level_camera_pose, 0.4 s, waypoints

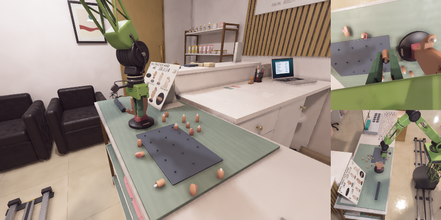R -115 253 572, 1 100 0, -59 0 81, 17. Base. Camera 362, -1 37 93, 100 3 0
R471563393501600500441500581017 B500500500

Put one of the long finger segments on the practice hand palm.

R457553407500600499440501580000
